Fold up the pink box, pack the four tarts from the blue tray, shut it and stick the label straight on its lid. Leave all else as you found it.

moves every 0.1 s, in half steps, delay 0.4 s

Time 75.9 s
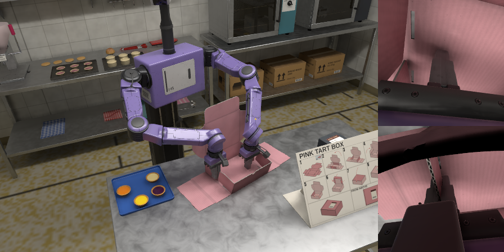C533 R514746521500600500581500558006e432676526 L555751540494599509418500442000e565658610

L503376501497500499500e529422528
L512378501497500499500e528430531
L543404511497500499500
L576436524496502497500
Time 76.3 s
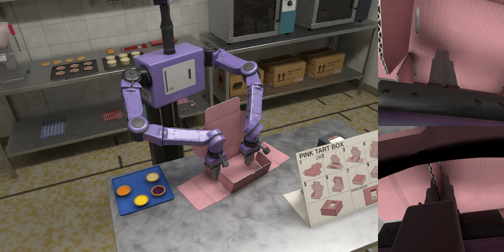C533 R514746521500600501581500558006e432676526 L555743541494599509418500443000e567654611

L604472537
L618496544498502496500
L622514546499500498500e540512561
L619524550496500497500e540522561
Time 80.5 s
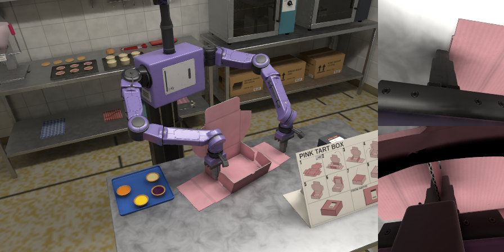C533 R514746521500600500581500558006e432676526 L606752570500600500417500444000e585656640

L486484485484500523500
L484480485481502531500
L482476484477502535500
L478474482474502539500
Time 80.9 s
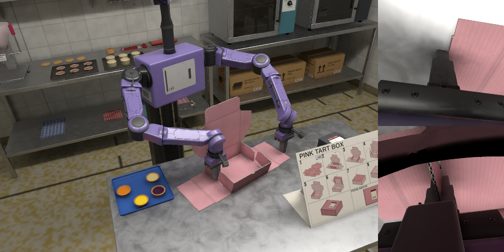C533 R514746521500600500581500558006e432676526 L606751570499600499417499444000e586656640

L474472477475502541500
L467472472478502537500
L459476469482502528500
L452480463495502509500
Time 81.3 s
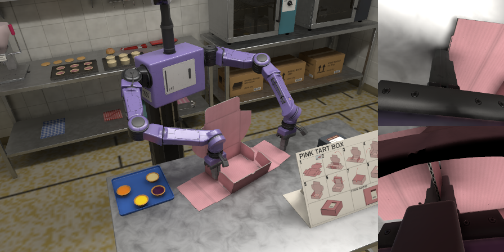C533 R514746521500600500581500558006e432676526 L605748570485598490419482444000e587657645

R501526497 L446482461508504489500e499482485
L451480461516502477500
L453480462517500476500
L452492463515500480500
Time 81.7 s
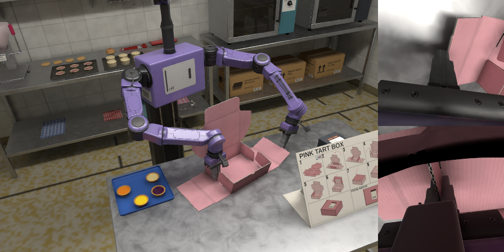C533 R514746521500600500581500559006e432676526 L603742568467592477425460448000e588658649

R501526497 L455504466511500486500
L467510473
hold
R501526497 L493512490503502501500
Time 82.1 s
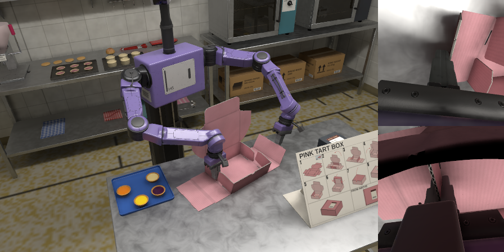C533 R514746521500600500581500559006e432676526 L593738561477596483421471446000e587653644

hold
hold
hold
L501524493493500512500
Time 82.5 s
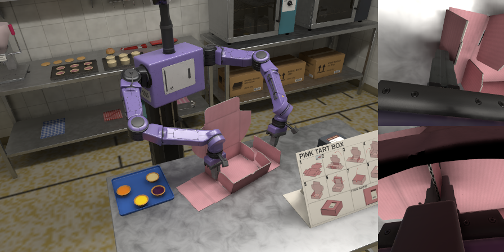C533 R514746521500600500581500559006e432676526 L588738558482597487419477445000e586652641

L504544494483500526500
L508560498478500537500
L512562501476500538500
L509550500478500533500
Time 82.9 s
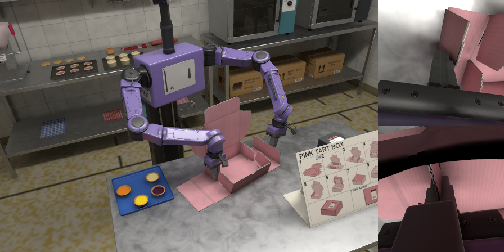C533 R514746521500600500581500559006e432676526 L588738558481597487419477446000e586652640

L505530497483500524500
L502508495
L497488493496500506500
L490466487
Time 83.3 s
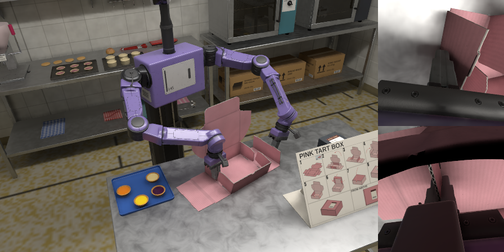C533 R514746521500600500581500559006e432676526 L589745558465591477424459449000e586660643

L482448482
L470434474e509470514
L460430466
L453436462498500505500
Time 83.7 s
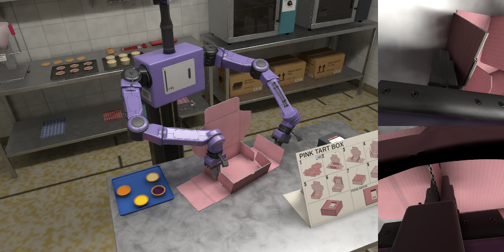C533 R514746521501600500581500559006e432676526 L589747559457585470429447453000e586664645

L452450461495500509515
L454466464493500512500
L455480466492502515530
L455494466492502515500
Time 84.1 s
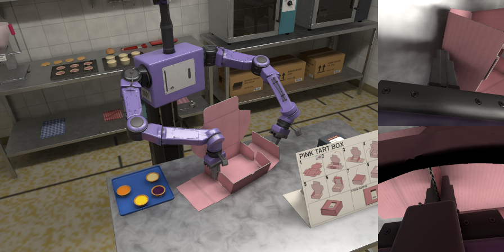C533 R514746521502600498581499559006e431676526 L585737556457585470429448452000e587660646

L457504465492500515517
L457508465
L460508468496500506500
L473508475
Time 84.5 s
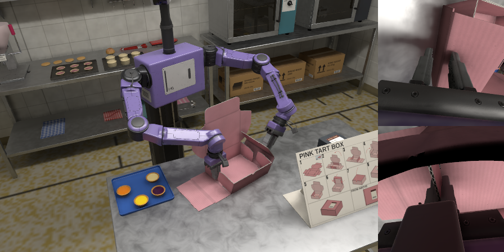C533 R514746521501600500581500559006e432676526 L577730551452581467432442455033e587658645

hold
L497506493
hold
hold
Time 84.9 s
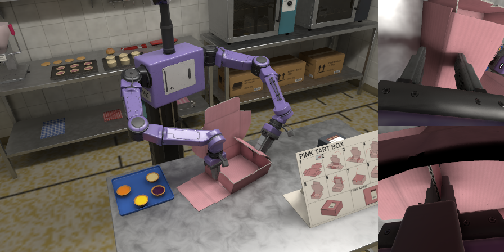C533 R514746521501600500581500559006e432676526 L569730545447577464436436457050e586660642

L496508491506500493510
L489512485511500486500
L484516481515500480500
R497524499 L483514479515500480500
R499518498 L490512483512500483500
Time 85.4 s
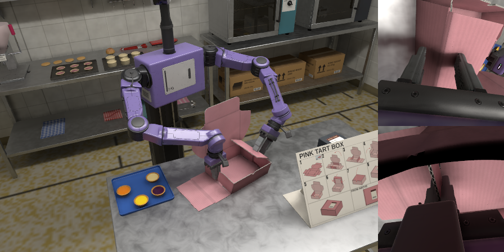C533 R514746521501600500581500559006e432676526 L568730544446576464436435458050e585660641

R499510498
R499502498
R501500497501502502529
R501498497 L499510498
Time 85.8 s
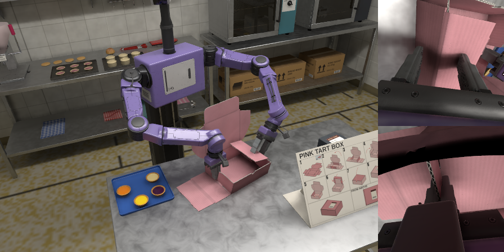C533 R514746521501600499581500559006e432676526 L566731542454583469431444454060e584657637

hold
hold
R498500501500502500500
R500492500500516500500e498502501
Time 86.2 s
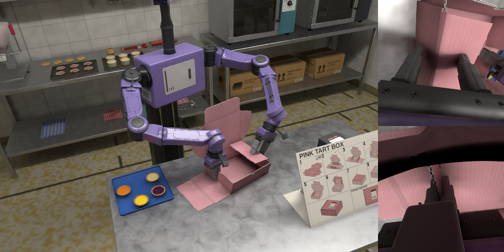C533 R514746520501600499581500558012e432675526 L565731541457585471429448453060e584656635

R500482500500532500500e499496498 L501506502
R500472500500552500500e497488495
R500462500500566500500e498480492
R500458500500576500500e498476490
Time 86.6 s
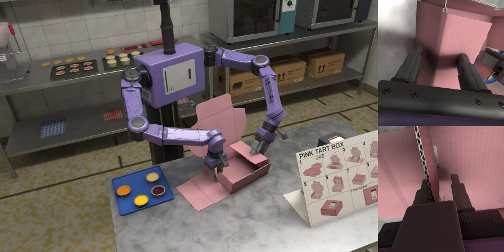C533 R514746520500600500582500558035e432675526 L565732541457585471429448453060e584656635

R500456500500578500500e498474490
R500456500500578500500e502472490
R500458500501578502500e500470491
R500456500503578501500e500468491
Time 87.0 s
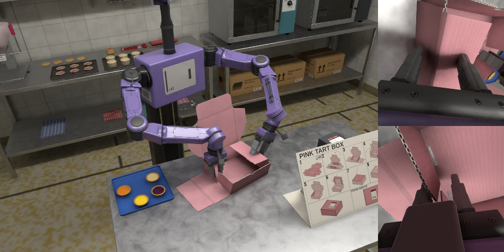C533 R514741520500600499594500535035e431673525 L565732541457585471429448452060e584656635

R500456500502578499500e498470492
R500456500500578500500e498468492 Le499508503
R501458497500580500533e501468493
R503468492501580502500e506472495
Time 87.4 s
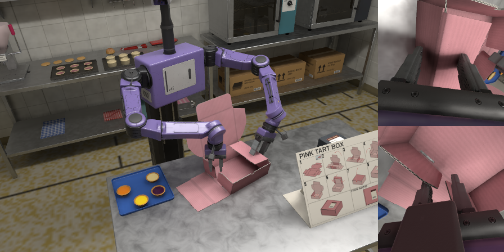C533 R514734520500600499599500489035e431669523 L565732541457585471429448452060e584656635

R506482484501576502500e505478497
R507504481500558500500e509494500
R506522484500536500500
R503528492500518500500
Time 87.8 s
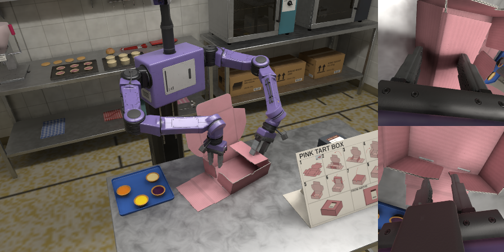C533 R514725520500600500580500440059e431662521 L565732541457585471429448452060e584657636

R501524497
R500518500
R500516500
R500516500
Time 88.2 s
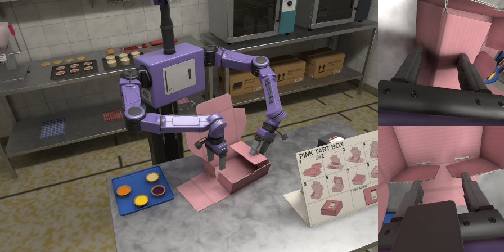C533 R515725518500600500558500419068e432661521 L565732541457585471429448452060e584657636

R500514500
R500512500
R500514500500500500493
R500516500
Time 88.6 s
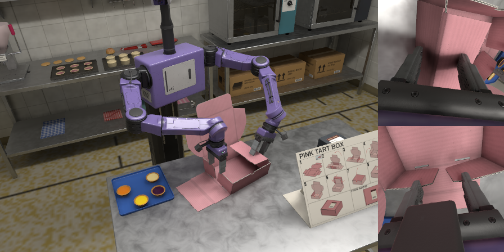C533 R515729517500600500555500417068e433662522 L565732541457585471429448452060e584657636

R500518500500500500489
R500518500
R500518500500500500494
R501520502
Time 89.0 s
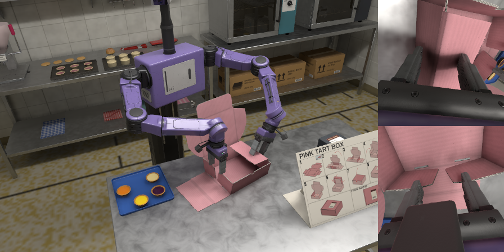C533 R516730517500600500555500417065e433663522 L564732541457586471429448452060e584657636

R502520499500500500494
R502520499
R502520499500498500494
R500522500
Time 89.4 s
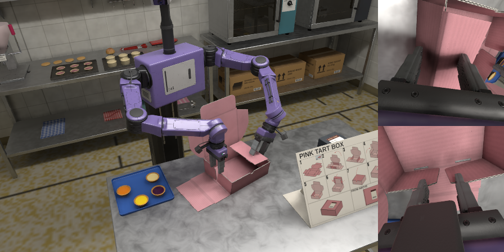C533 R516731517500600500555500417047e433663522 L564732541457586471429448452060e584657636

hold
R500518500
R499518498503500501500
hold
